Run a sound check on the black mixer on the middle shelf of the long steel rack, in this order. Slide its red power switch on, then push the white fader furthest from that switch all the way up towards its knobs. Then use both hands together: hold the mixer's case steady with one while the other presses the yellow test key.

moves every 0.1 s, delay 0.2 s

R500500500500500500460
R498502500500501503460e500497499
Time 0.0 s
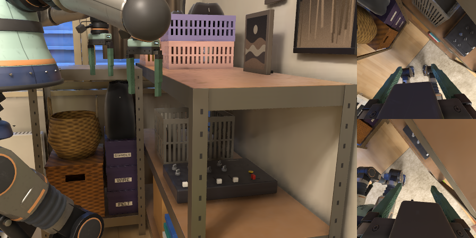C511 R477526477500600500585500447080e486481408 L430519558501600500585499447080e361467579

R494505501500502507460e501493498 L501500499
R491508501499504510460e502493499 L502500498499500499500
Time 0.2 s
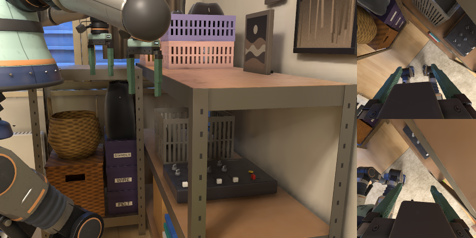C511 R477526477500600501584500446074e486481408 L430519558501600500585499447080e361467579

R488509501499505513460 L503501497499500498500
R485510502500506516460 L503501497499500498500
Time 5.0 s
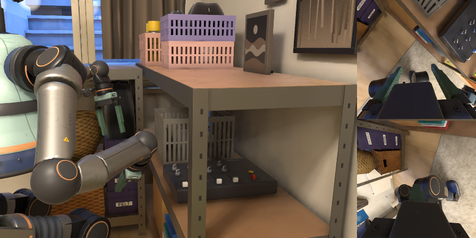C511 R454602488459575551523563426000e444555395 L441573547521597487584475451080e361524578

R500516500e501521500 L500515500e501519500
R500510499e501515500 L500509500e501513500
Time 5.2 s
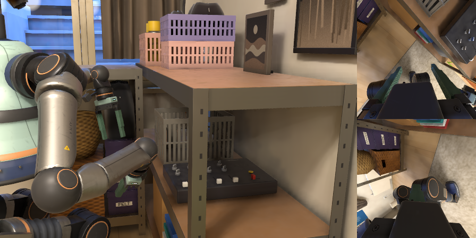C511 R454606488459575551523563426000e444559395 L441577547521597487584475451080e361528578

R500505499 L500505500
L500502500
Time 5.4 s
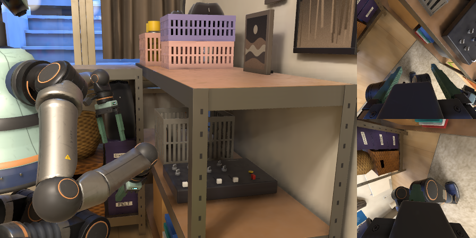C511 R454609488459575551523563426000e444564395 L441580547521597487584475451080e361532578

hold
hold
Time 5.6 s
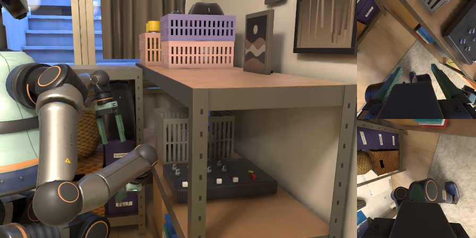C511 R454610488459575551523563426000e444565394 L441580547521597487584475451080e361534578

hold
R510497506501503498500 L503500498498500499500
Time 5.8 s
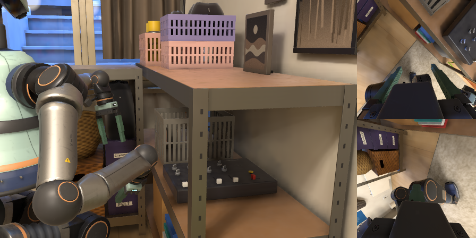C511 R454610488459575551523563426000e444565394 L441581547521597487584475451080e361534578

R521493513503507496500 L506500496497500498500
R530490518505511495500 L509500495496501497500
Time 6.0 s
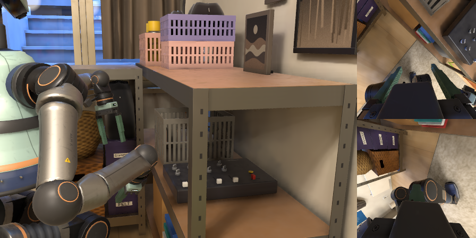C511 R455610488459575552522563426000e444565394 L441581547521597487584475451080e361534578

R536486520507513494500 L510499494495501496500
R538484519507514493500 L511499493495501496500
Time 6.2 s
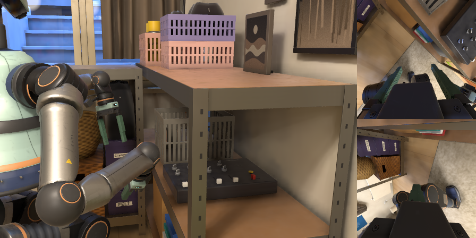C511 R460608492466575556520564426000e445566395 L443581546523596484583472452080e361534577

R539483518506515493500 L511499493495501496500
R540481516507516493500 L511499493495501495500
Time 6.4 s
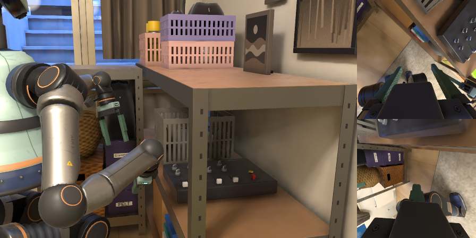C511 R468604496475573563516567428000e445568397 L445580545526595480582468452080e362535577

R540480513507516493500 L511499493494500495500
R540481511506516494500 L511499493494500496500
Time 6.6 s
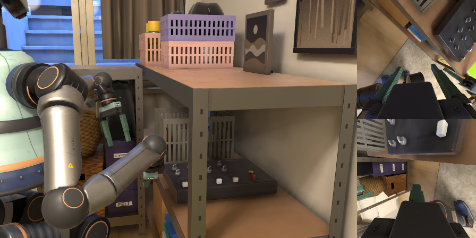C511 R477600500486571569511570429000e446570399 L447580543528593477580463453080e362537576

R541483510506516494500 L511499493495501496500
R542488508505516494500 L511498493495501495500
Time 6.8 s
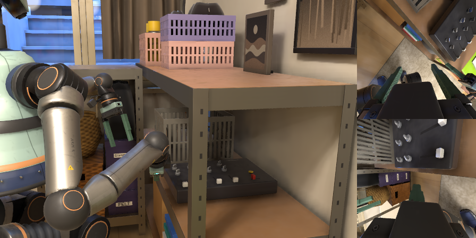C511 R485596502498568573506573432000e446572401 L450580542532591472579459455080e362538576

R545491508505517495500 L511498493495501495500
R549494508505518496500 L511499493495501496500
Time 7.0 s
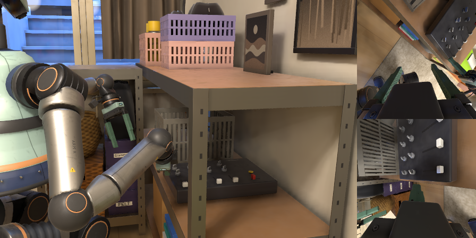C511 R494593504509565576501576435000e447574404 L452580540534589469577455456080e363540575

R550496508504517497500 L511499492494500496500
R551496507503517498500 L511499492494500495500
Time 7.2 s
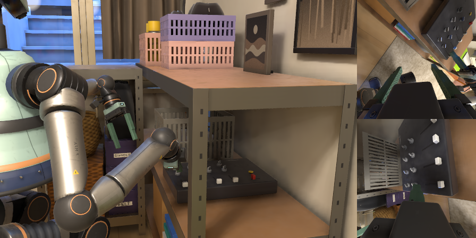C511 R504591506521562576495578438000e448576407 L455579539537586465575450457080e363541574

R553496506502518498500 L511498492494500495500
R552496504502517500500 L511498492495501495500
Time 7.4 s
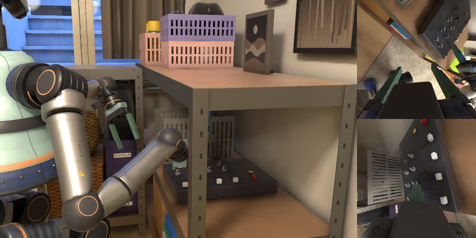C511 R516590508532559574489580441000e451579412 L457579537540583461574446459080e364543574

R551496501502516502500 L511498492495501495500
R549497499501515503500 L510498493495500496500
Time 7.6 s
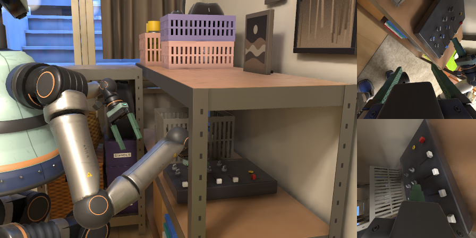C511 R527589510542557570482581444000e454581418 L459578536543580458571442461080e364544573

R543498497500514503500 L509498494495500496500
R537501496499512503500 L507499494496501496500
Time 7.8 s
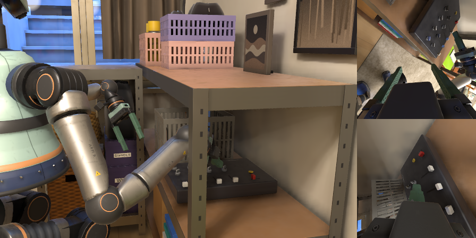C511 R538588510548557566474581448000e459582424 L462578534545577455569438463080e365546572

R530503495499509503500 L506499495497500497500
R525504495500508503500 L505499496498500498500
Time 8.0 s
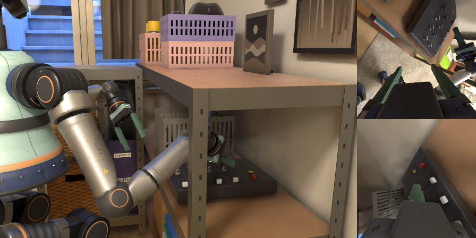C511 R547588509553559561467581451000e464581429 L464578533547574452567434465080e366548571

R520504495500507503500 L504499497498500498500
R511503497
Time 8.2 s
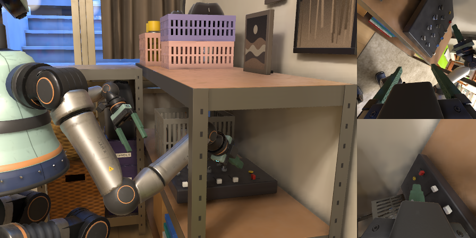C511 R553589508555560557462580453000e467580432 L465578531549572450566433466080e366549570

hold
hold
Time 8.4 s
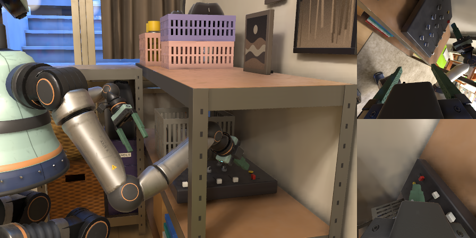C511 R557590507557562555458579454000e469580435 L466577531549571449565431467080e366549569

R502507502
R504513505
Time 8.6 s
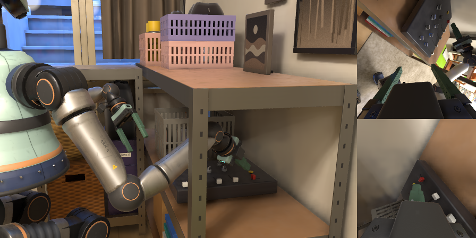C511 R557590507557562555458579454000e470579435 L466577531550571449565431467080e366549569

R504516504
R502515502
